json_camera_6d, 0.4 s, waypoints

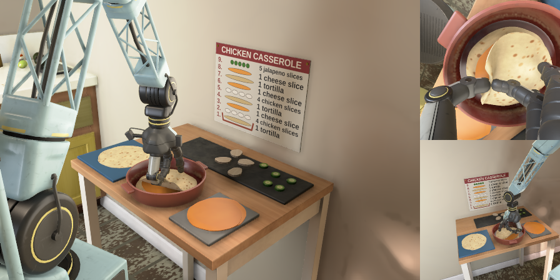R -146 119 1187, -2 91 40, 25 -39 89, 0, tips 0 -11 158, 30 95 176, 0 12 159, -30 95 177. Base. Camera 1496, 2 -92 -40
{"arm": {"position": [-0.146, 0.119, 1.187], "rotation": [-0.968, -0.121, 0.220, 0.250, -0.387, 0.888], "gripper": 0.000, "thumb": [0.000, -0.011, 0.158], "index": [0.030, 0.095, 0.176], "middle": [0.000, 0.012, 0.159], "ring": [-0.030, 0.095, 0.177]}, "base": [0.000, 0.000, 0.000]}

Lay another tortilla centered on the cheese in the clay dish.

{"arm": {"position": [-0.156, 0.126, 1.171], "rotation": [-0.968, -0.121, 0.220, 0.250, -0.387, 0.888], "gripper": 0.000, "thumb": [0.000, -0.010, 0.156], "index": [0.030, 0.099, 0.174], "middle": [0.000, 0.009, 0.158], "ring": [-0.030, 0.098, 0.175]}, "base": [0.000, 0.000, 0.000]}
